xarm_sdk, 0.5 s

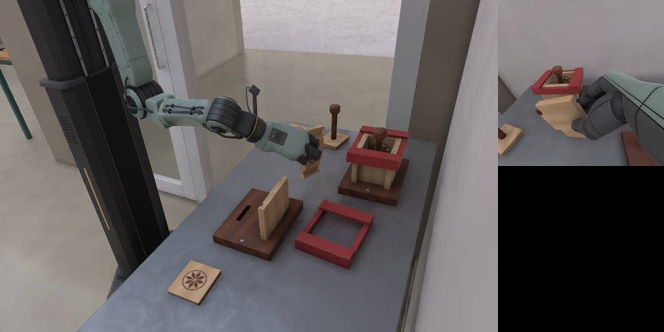R 605 40 121, 17 67 -72, 98 -21 3, 8, tips 20 41 148, 32 68 150, 8 69 149, -14 51 68. Base. Camera 878 -772 635, -41 73 -54, 89 44 -9
arm.set_servo_cartesian([605.4, 40.3, 121.4, 177.8, -43.5, 79.3])
arm.set_gripper_position(61)
arm.move_thumb(19.6, 40.9, 148.4)
arm.move_index(32.0, 67.6, 150.1)
arm.move_middle(7.6, 69.0, 149.5)
arm.move_ring(-13.6, 50.9, 68.1)
base.move(0.0, 0.0, 0.0)

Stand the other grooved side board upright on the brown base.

arm.set_servo_cartesian([574.5, -8.5, 144.2, 177.1, -22.9, 82.0])
arm.set_gripper_position(0)
arm.move_thumb(22.7, 71.5, 136.3)
arm.move_index(27.3, 52.2, 144.1)
arm.move_middle(6.8, 55.0, 142.6)
arm.move_ring(-13.6, 51.9, 67.0)
